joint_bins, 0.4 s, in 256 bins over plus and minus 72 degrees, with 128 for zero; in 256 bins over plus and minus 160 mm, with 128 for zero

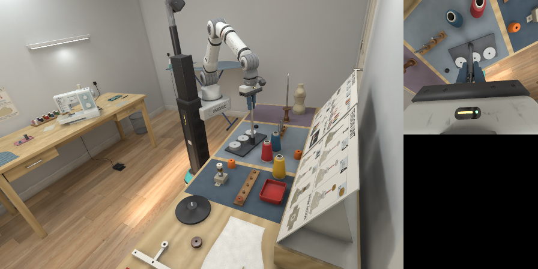R joints 107 31 88 0 61 168, -110 -555 1040, 0 0 -100, -100 9 0, 13. Torso joints 514. Base. Camera -890 -1277 1493, 47 74 -48, 79 -59 -15

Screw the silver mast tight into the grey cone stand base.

128 128 128 128 128 129 56 128 128 128 128
